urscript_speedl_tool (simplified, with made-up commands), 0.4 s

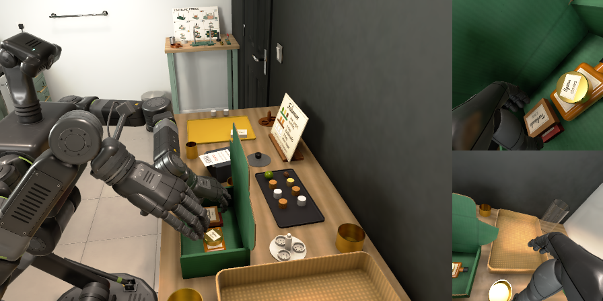R -107 417 468, 7 97 23, 96 0 -27, 96, tips 15 -12 123, 21 106 124, 4 106 125, -13 107 122, -28 104 102. L -68 676 784, -5 95 30, -99 0 -15, 64, tips 15 -7 125, 21 -86 126, 4 -86 125, -13 -84 122, -28 -87 109. Base. Camera 731, -1 51 86, 100 3 0

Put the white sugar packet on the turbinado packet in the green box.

right: speedl(in_tool([0.000, 0.000, 0.000, 0.00, 0.00, 0.00]), a=5)
right: rq_move(0)
right: set_thumb([0.000, 0.000, 0.000])
right: set_index([0.000, 0.000, 0.000])
right: set_middle([0.000, 0.000, 0.000])
right: set_ring([0.000, 0.000, 0.000])
right: set_little([0.000, 0.000, 0.000])
left: speedl(in_tool([-0.175, -0.006, -0.094, -0.07, 0.35, -0.22]), a=5)
left: rq_move(63)
left: set_thumb([0.000, -0.003, 0.000])
left: set_index([0.000, 0.000, 0.000])
left: set_middle([0.000, 0.003, 0.000])
left: set_ring([0.000, 0.000, 0.000])
left: set_little([-0.001, -0.004, -0.002])
set_base([0.000, 0.000, 0.000])
